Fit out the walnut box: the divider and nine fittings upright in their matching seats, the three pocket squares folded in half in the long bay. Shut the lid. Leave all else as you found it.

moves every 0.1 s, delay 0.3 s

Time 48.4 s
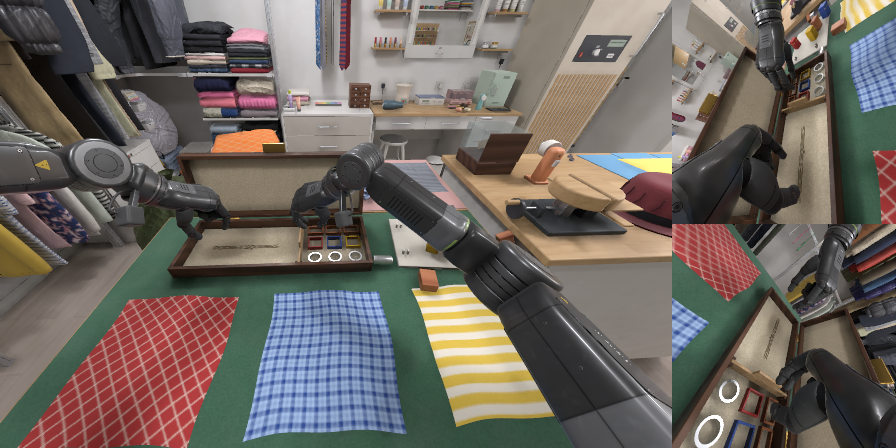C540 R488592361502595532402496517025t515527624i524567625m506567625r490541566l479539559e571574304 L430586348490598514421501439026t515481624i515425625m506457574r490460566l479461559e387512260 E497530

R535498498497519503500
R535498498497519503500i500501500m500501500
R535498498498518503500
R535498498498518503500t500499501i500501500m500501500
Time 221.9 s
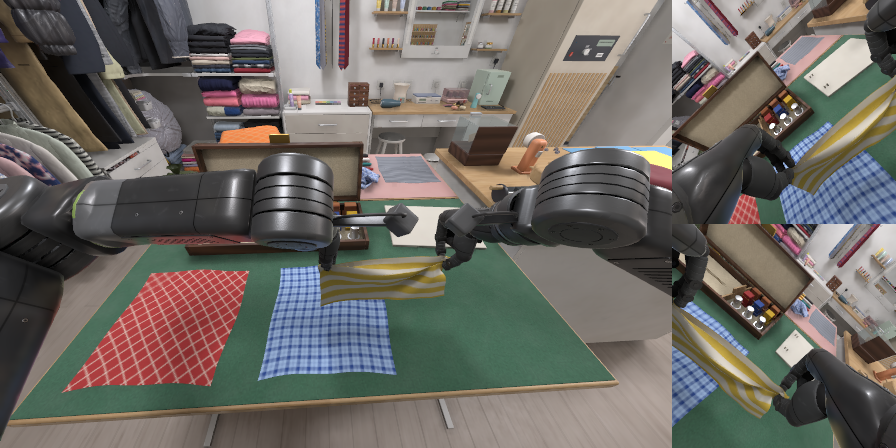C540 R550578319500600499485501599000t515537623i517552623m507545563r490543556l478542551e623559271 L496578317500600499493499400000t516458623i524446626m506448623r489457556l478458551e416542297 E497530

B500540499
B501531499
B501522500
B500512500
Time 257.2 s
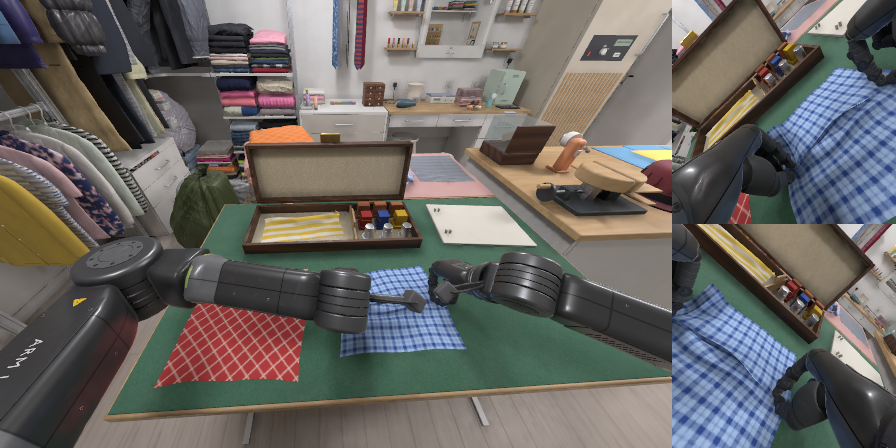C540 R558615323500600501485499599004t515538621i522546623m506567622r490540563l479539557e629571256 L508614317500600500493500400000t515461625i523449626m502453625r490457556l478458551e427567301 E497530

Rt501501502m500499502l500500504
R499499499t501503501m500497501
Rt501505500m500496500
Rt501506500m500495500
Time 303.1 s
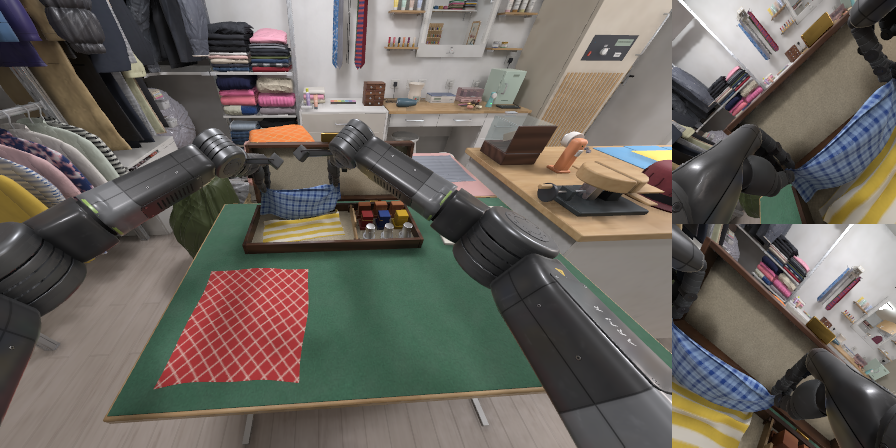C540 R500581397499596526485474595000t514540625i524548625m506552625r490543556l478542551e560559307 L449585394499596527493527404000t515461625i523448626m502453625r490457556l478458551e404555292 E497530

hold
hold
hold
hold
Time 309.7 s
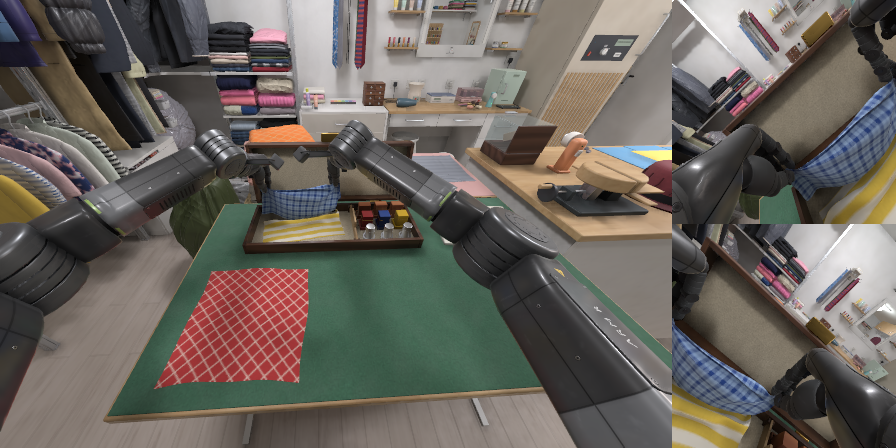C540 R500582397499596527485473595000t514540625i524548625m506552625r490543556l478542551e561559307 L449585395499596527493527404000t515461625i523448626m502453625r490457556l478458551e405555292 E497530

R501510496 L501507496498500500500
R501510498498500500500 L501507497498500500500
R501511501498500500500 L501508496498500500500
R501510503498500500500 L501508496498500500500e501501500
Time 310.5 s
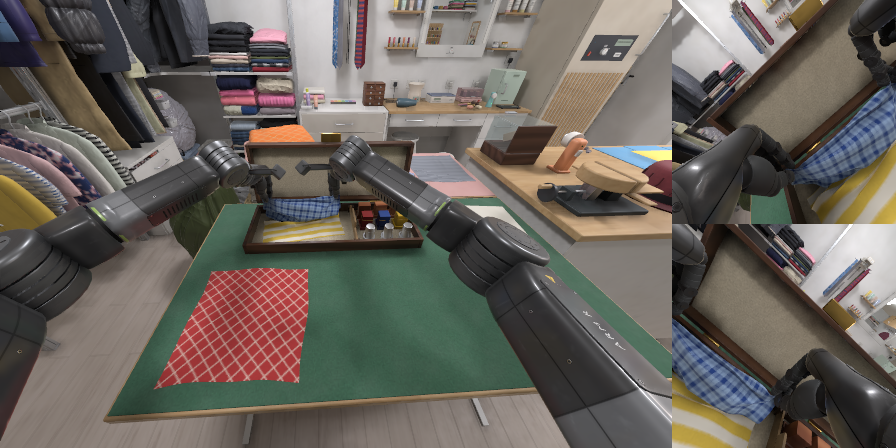C540 R501591396499598521485479597000t514540625i524548625m506552625r490543556l478542551e560563306 L450593392499598522493522403000t515461625i523448626m502453625r490457556l478458551e404557292 E497530

R502506491497500500500e502500500 L501506490497500500500
R501507491497500500500 L502506490497500500500
R502507491497500500500 L501507490497500500500
R501508491497500500500 L501507490497500500500
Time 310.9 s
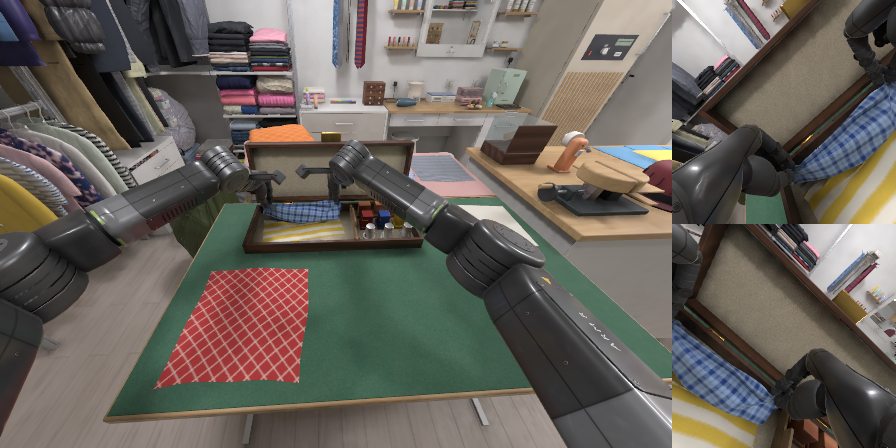C540 R500595395499598517485483597000t514540625i524548625m506552625r490543556l478542551e559565306 L450596389499598518493518402000t515461625i523448626m502453625r490457556l478458551e403558291 E497530

R501507492497501500500 L501507491497500499500
R501507492497500500500 L501507492497500499500
R502508492497500500500 L501508492497500500500
R502508492497500500500 L502507492
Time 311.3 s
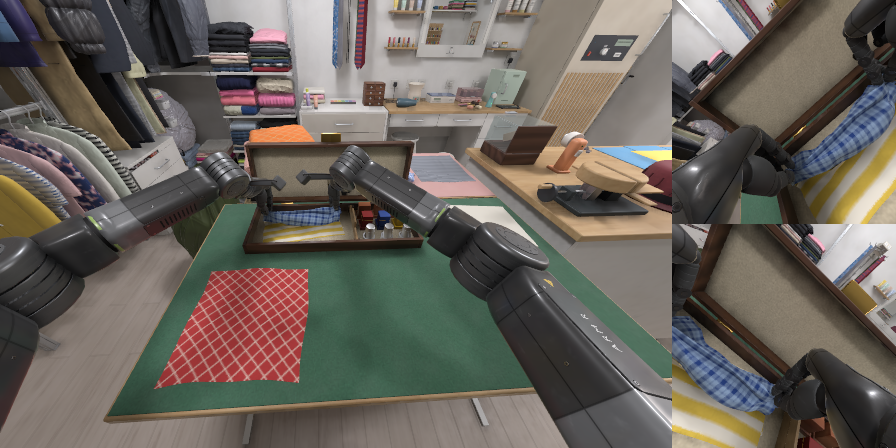C540 R501599392500599513485487598000t514540625i524548625m506552625r490543556l478542551e561566306 L450600385499599514493514401000t515461625i523448626m502453625r490457556l478458551e402559291 E497530

R502508491497500500500 L502508492497500500500
R502508491498500500500 L501507493497500500500
R501508492498500500500 L501506493497500500500
R501507493498500500500 L501506493498500500500
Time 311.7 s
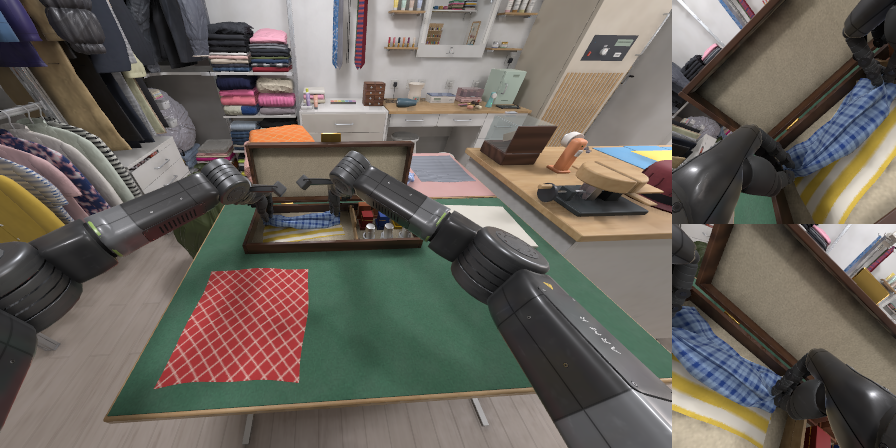C540 R501603389500600509485491598000t514540625i524548625m506552625r490543556l478542551e562568306 L450603382500599510494510401000t515461625i523448626m502453625r490457556l478458551e401561290 E497530

R501505495498500500500 L500505494498500500500
R502504496498500500500 L500504496
R501501497
hold
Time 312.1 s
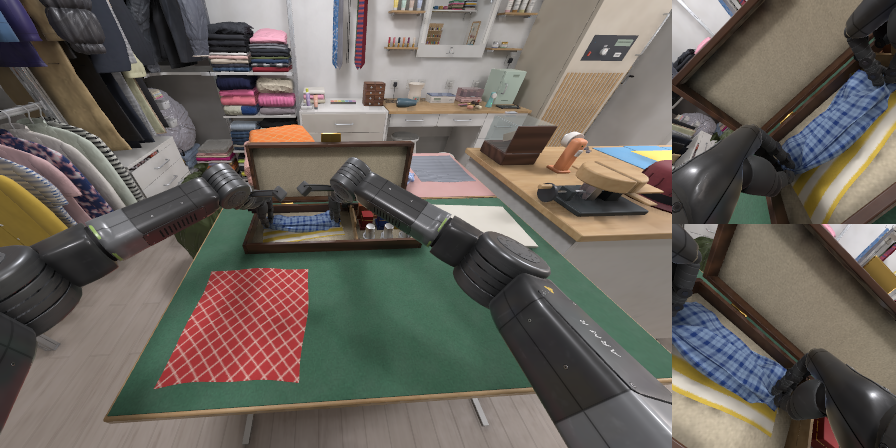C540 R501606386500600506485494599000t514540625i524548625m506552625r490543556l478542551e564570305 L450607380500600506493506400000t515461625i523448626m502453625r490457556l478458551e400562289 E497530

hold
R501499497 L501499496
R501499496 L501499494
R501500494 L501499492499500500500
R500499494 L501499492
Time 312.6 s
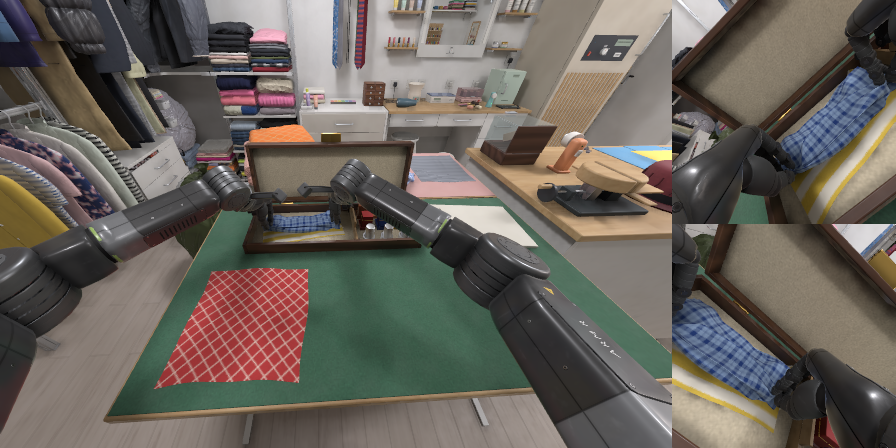C540 R501607385500600505485495599000t514540625i524548625m506552625r490543556l478542551e564570305 L450608379500600506493506400000t515461625i523448626m502453625r490457556l478458551e400562289 E497530

R501499494499500500500 L501499492
R501499494 L501500491
R501499494 L500500491
R500499494 L500499492499500500500
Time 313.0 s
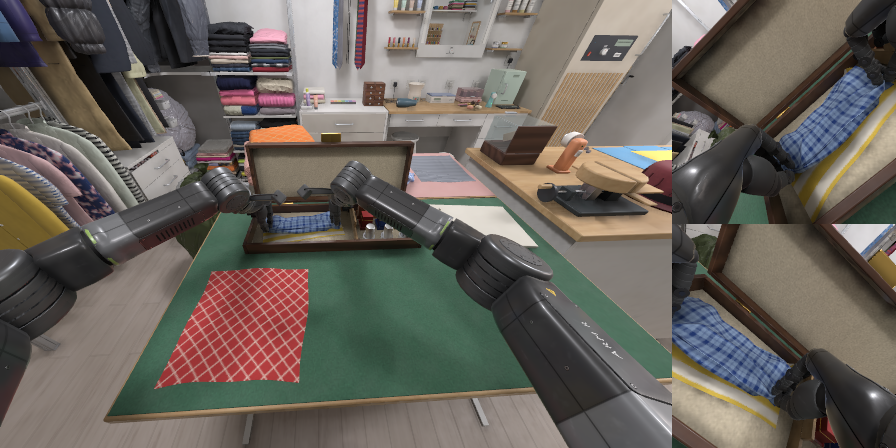C540 R501607383500600505485495599000t514540625i524548625m506552625r490543556l478542551e565571305 L450608377500600505494505400000t515461625i523448626m502453625r490457556l478458551e398562288 E497530

R500499495 L501499493e498496499
R501500496499500500500 L501499494
hold
R501499498
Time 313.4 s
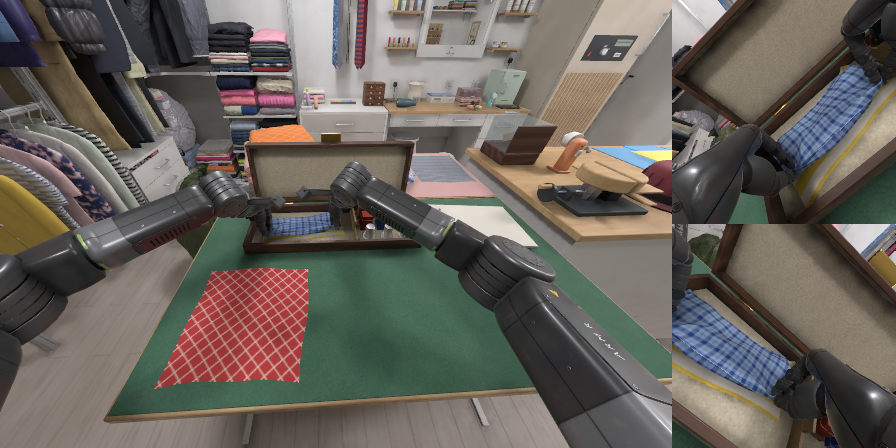C540 R501607381500600504485496599000t514540625i524548625m506552625r490543556l478542551e566571305 L450608374500600504494504400000t515461625i523448626m502453625r490457556l478458551e396563287 E497530

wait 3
R501499498t503520492i496491496m499493496l500500501 L501499498t502479492i499510496r499500501
R501499497t502513495i498496498m500496498r500499502l500500503 L501499497499500500500t501487495i500505497m503503497r500502503l500501501
R501499496499500500500t501499499i500508501m500505500r500498507l501498506 Lt500501499i501493501m503493500r500503506l501502504
R501499496t501499500m500502501r500498509l501497507 L501498498499500500500t500500499i499497500m503494500r500502508l501502505
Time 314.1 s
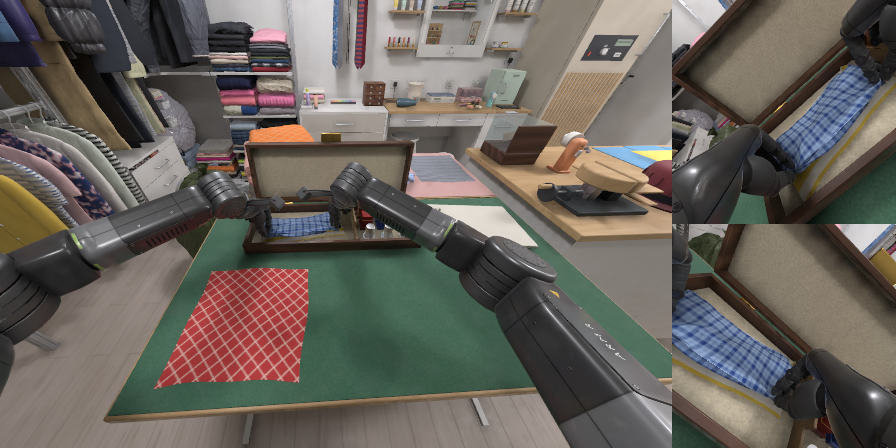C540 R501608380500600503485497599000t514540625i524548625m506552625r490543556l478542551e566572305 L450608372500600504494504400000t515461625i523448626m502453625r490457556l478458551e396562286 E497530

R501499496499500500500t501493500i500511500m500508501l500499503 L501498498499500500500t499507500i499493500m502489500
R501499496498500500500t501496501i499505500m500503501r500500504l500500502 L501499497499500500500t499505500i500498499m502493500r500500504
R501499496t500492500i499507500m500507500l500500502 L501499497499500500500t499508500i500493500m500492500l500500502
R500499497499500500500t500493500i500506500m500506500 L500499497499500500500t500507500i500493500m500494500
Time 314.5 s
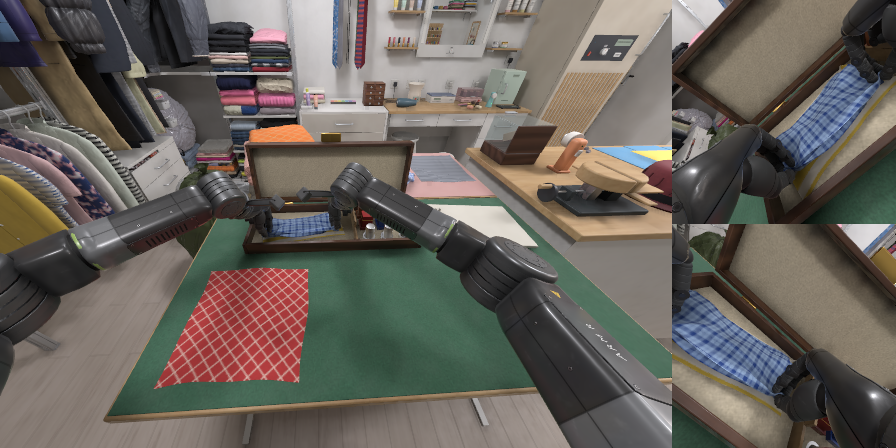C540 R501608379500600502485498599000t514540624i524554626m506555625r490540562l479540556e567572305 L450609371500600502494502400000t516460624i524444626m505447625r490460562l479460555e396562286 E497530

Ll500500502
R501499498t500499500i501500500m500501500 Lt500502500i500498500m500498500
R501496498t500499500i500501500m500502500 L501495499t500501500i500499500m500499500
R502492498t500498500i500502500 L501491499t500502500i500498500m500498500l500501501
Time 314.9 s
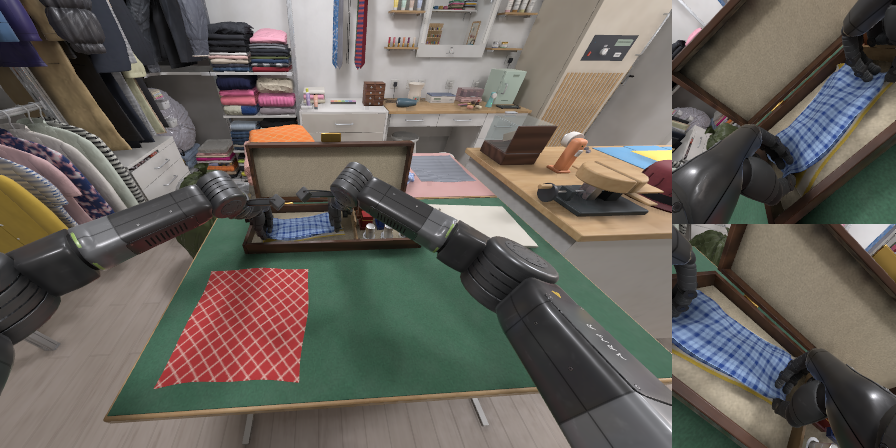C540 R501608378500600500485500599015t515532625i523562626m506562625r490540566l478539559e567572305 L450609371500600501494501400016t515469624i524438625m507438625r490460566l479460558e395561286 E497530

R501487498e500491501 L501487498
R502483497m500501500 L500484498t500503500i500497500m500497500
R502480495t500498500i500502500m500502500 L499480497
R502479493 L498478495t500503500i500497500m500497500
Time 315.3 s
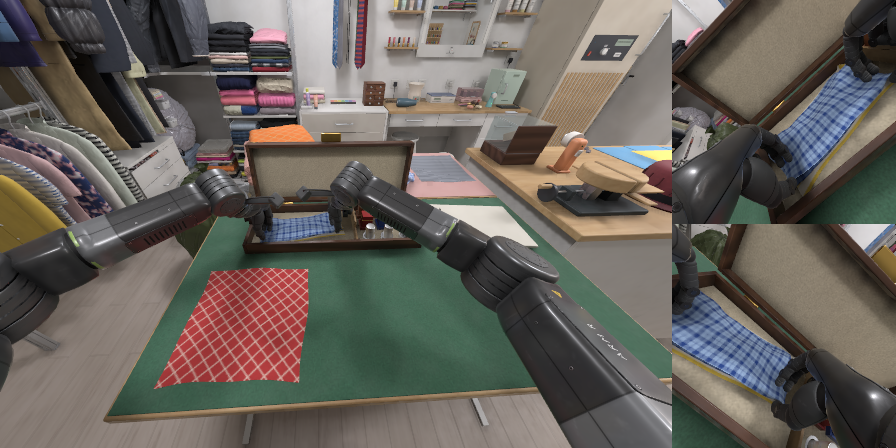C540 R502607377500600500485500599021t515529625i524564625m506565625r490540566l478539560e567571305 L450607371500600501494501400021t515471624i524435625m507435625r490460566l479460559e395561286 E497530

R502476491t500496500i500504500m500504500 L498476492t500503500i500497500m500497500
R502474488t501498500i500502500m500502500 L496475491t500503500i500497500
R503475487t501495500i500505500m500505500 L495475490t500504500i500497500m500497500
R503476488t500498500i500501500m500502500 L495475491m500497500
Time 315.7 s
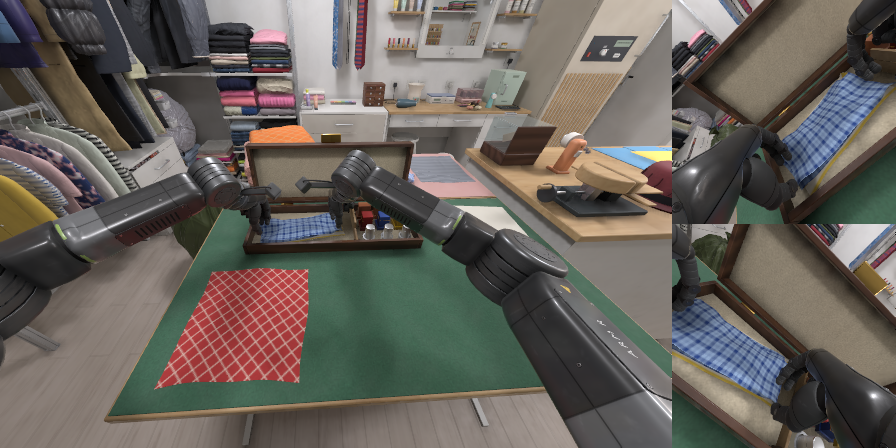C540 R502600376500600500485500599025t514527625i524567626m506567626r490540566l478539560e568568305 L450600370500600501494501400027t515474624i524432625m507432625r490460566l478461559e395558286 E497530

R502479489t500495500i500504500m500504500 L497478492t500503500i500497500m500496500
R502483490t500498500i500501500m500501500 L497482493t500503500i500497500
R502486492t500496500i500504500m500503500 L498485494
R502489494t500498500 L498489495
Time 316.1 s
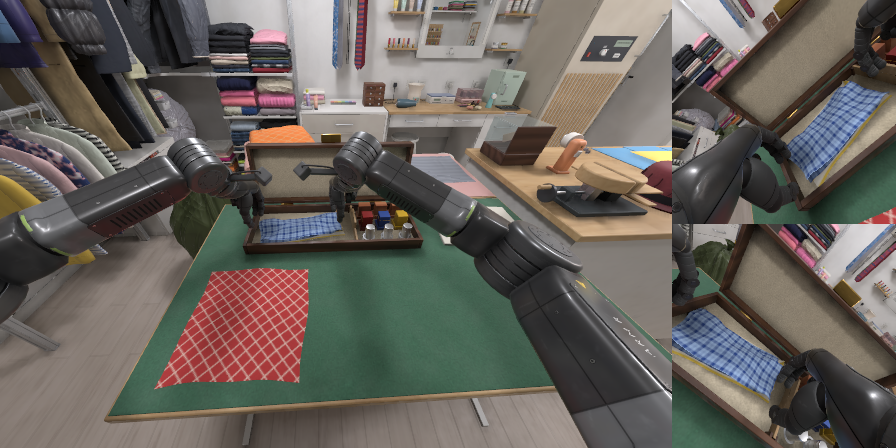C540 R503590372500600500485500599034t515523625i524571626m506571626r490540566l478539560e571564305 L447590366500600501494501400035t515478624i524428625m507428625r490460566l478461559e392554284 E497530

R501493497 L500493497
hold
hold
hold
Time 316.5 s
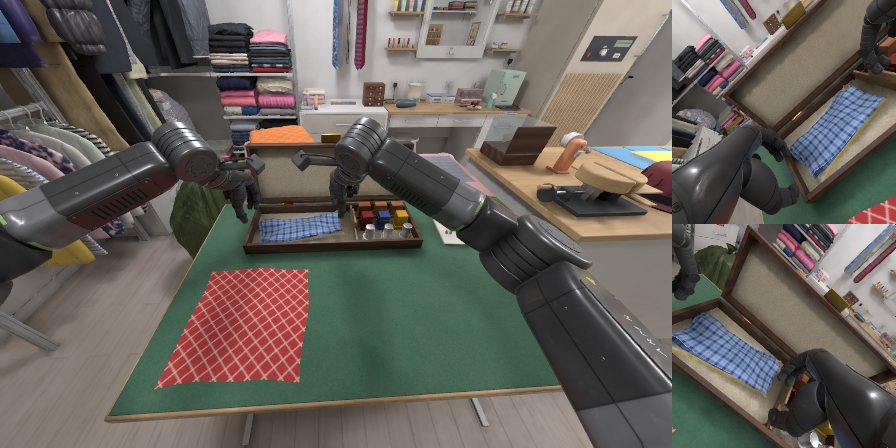C540 R503584369500600500485500599040t515519625i524575626m506574626r490540566l478539560e572561305 L446584364500600501494501400040t515481624i524425625m507425625r490460566l478461559e391552283 E497530

R499500494t500499500m500501500 L499500494t500501500i500499500m500499500
R496501488t500498500i500501500m500502500e501499500 L496501489t500503500i500497500m500497500
R493503483i500502500m500502500 L493503484e489499490
R490503480t500498500 L492503481
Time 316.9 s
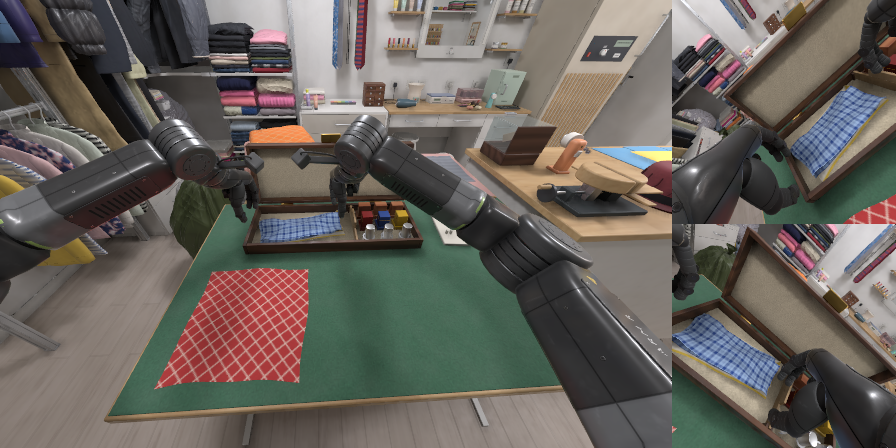C540 R503584368500600500485500599041t515519625i524575626m506575626r490540566l478539560e571561305 L446584364500600501494501400041t515481624i524425625m507425625r490460566l478461559e391552283 E497530

R488506475t500497500i500503500m500503500 L490505476t501503500i500498500m500497500
R486507471t500498500i500502500m500502500 L489506473499500500500i500498500
R483508466t500495500i500504500m500505500 L487507469t500504500i500496500m500496500
R482508463t500498500i500502500m500502500 L486508466t500502500i500497500m500498500
